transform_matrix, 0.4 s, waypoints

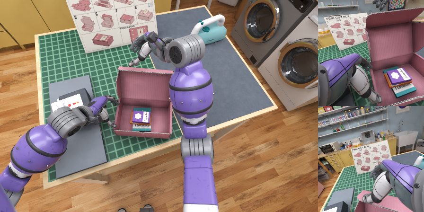R 623 -111 285, 7 70 -71, 99 -15 -5, 56, tips 15 11 124, 21 82 125, 4 82 125, -12 83 122. L 506 -15 87, -7 -44 -90, -100 8 3, 82, tips 16 3 124, 24 -93 125, 6 -93 125, -10 -41 63. Base. Camera 222 -121 719, 43 -11 -90, -13 -99 6
right matrix: 0.147 0.987 0.069 0.623 0.696 -0.153 0.702 -0.111 0.703 -0.055 -0.709 0.285; gripper: 0.056; thumb: 0.015 0.011 0.124; index: 0.021 0.082 0.125; middle: 0.004 0.082 0.125; ring: -0.012 0.083 0.122
left matrix: -0.062 -0.996 -0.066 0.506 -0.896 0.085 -0.435 -0.015 0.439 0.032 -0.898 0.087; gripper: 0.082; thumb: 0.016 0.003 0.124; index: 0.024 -0.093 0.125; middle: 0.006 -0.093 0.125; ring: -0.010 -0.041 0.063
base: 0.000 0.000 0.000

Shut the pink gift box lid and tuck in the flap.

right matrix: 0.148 0.986 0.071 0.625 0.697 -0.155 0.700 -0.111 0.702 -0.054 -0.710 0.283; middle: 0.004 0.083 0.125
left matrix: -0.066 -0.996 -0.061 0.506 -0.896 0.086 -0.436 -0.015 0.439 0.026 -0.898 0.077; gripper: 0.078; thumb: 0.015 -0.001 0.124; index: 0.023 -0.092 0.125; ring: -0.010 -0.041 0.064
